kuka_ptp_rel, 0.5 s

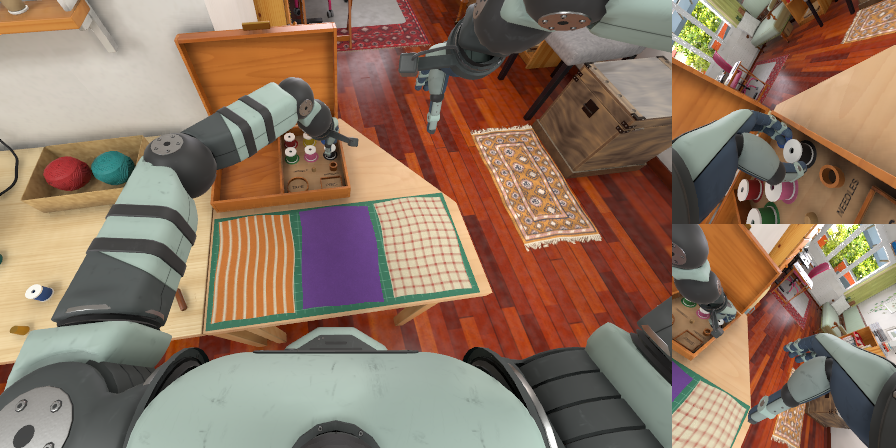R joints 151 31 58 112 65 -12 -12, 490 -146 1067, 0 0 -100, 100 0 0, 81, tips 13 -10 103, 18 89 104, 3 90 105, -11 90 102. L joints 86 7 87 55 54 23 -59, 654 14 803, 0 0 -100, -98 18 0, 37, tips 12 -15 104, 20 -64 106, 5 -64 105, -8 -33 55. Torso joints 649. Base. Head 0 62. Camera 119 -1 1363, 46 0 -89, 0 -100 0

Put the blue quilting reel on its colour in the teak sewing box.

R: PTP_REL {A1 0.01, A2 -0.06, A3 0.00, A4 -0.12, A5 0.01, A6 -0.08, A7 -0.06}
L: PTP_REL {A1 3.38, A2 0.10, A3 1.11, A4 0.74, A5 3.76, A6 -1.30, A7 1.62}
L: GRIP(36.9)
